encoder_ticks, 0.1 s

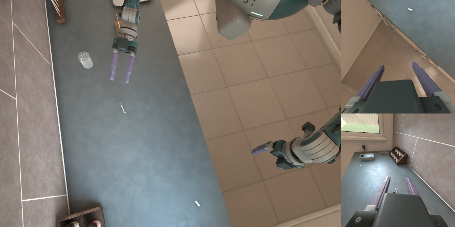R joints -11 62 -25 96 53 10 1, 400 -287 231, 88 32 -34, 34 -94 0, 44. L joints 62 47 -64 75 71 -90 23, 397 295 249, 0 0 -100, 0 -100 0, 80. Torso joints 848. Camera 647 17 931, -30 -10 -95, -50 86 7
1917,2748,1760,3142,2647,2158,2055,44,2758,2587,1325,2898,2855,1022,2310,80,848

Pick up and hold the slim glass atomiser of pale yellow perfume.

1912,2750,1768,3148,2648,2153,2054,44,2759,2588,1330,2902,2855,1015,2311,80,823
